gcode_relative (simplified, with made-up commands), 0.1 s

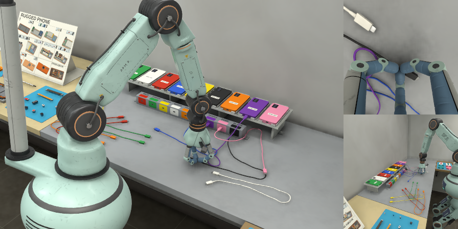R 318 -215 10, 0 0 -100, -20 98 0, 4, tips 0 -13 130, 8 3 132, -7 3 132. Base. Camera -865 -771 1019, 74 41 -53, 48 -87 0

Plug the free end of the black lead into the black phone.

G91 G1 X0.1 Y-0.1 Z6.2 A0.0 B0.0 C0.0 S0.0
M100 (thumb) 0.0 0.9 0.1
